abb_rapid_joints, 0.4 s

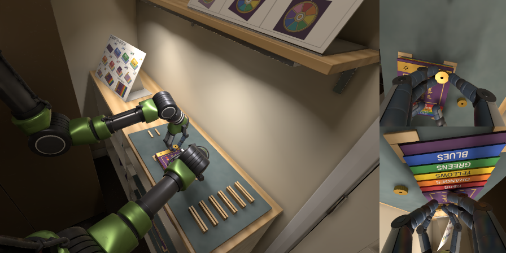R joints -24 12 82 -157 42 27, 563 116 937, -4 67 -74, -100 -5 0, 15, tips 0 -16 145, 12 16 147, -12 16 147. L joints -5 8 97 -10 -66 -165, 574 195 933, -2 0 -100, 99 17 -2, 17, tips 0 18 145, 12 -16 146, -12 -16 146. Torso joints 735. Camera 263 -350 1527, 44 66 -61, 87 -48 11
T_ROB_R: MoveAbsJ [-23.5,11.7,82.1,-157.3,41.9,27.1], vmax, fine, tool0;
T_ROB_R: g_MoveTo 15.3;
T_ROB_R: Set_thumb [0.0,-16.5,145.0];
T_ROB_R: Set_index [11.5,15.9,146.6];
T_ROB_R: Set_middle [-11.5,16.0,146.7];
T_ROB_L: MoveAbsJ [-5.1,7.6,96.6,-10.2,-66.5,-164.6], vmax, fine, tool0;
T_ROB_L: g_MoveTo 17.3;
T_ROB_L: Set_thumb [0.0,18.3,144.9];
T_ROB_L: Set_index [11.5,-16.0,146.1];
T_ROB_L: Set_middle [-11.5,-16.1,145.8];
Set_torso [735.1];

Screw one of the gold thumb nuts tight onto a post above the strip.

T_ROB_R: MoveAbsJ [-23.6,11.7,81.6,-157.2,41.4,26.8], vmax, fine, tool0;
T_ROB_R: g_MoveTo 16.6;
T_ROB_R: Set_thumb [0.0,-16.6,145.0];
T_ROB_R: Set_index [11.5,18.9,148.3];
T_ROB_R: Set_middle [-11.5,16.1,146.7];
T_ROB_L: MoveAbsJ [-9.3,10.9,92.5,-31.3,-79.4,-126.1], vmax, fine, tool0;
T_ROB_L: g_MoveTo 23.5;
T_ROB_L: Set_thumb [0.0,20.9,144.9];
T_ROB_L: Set_index [11.5,-18.6,146.2];
T_ROB_L: Set_middle [-11.5,-18.6,145.8];
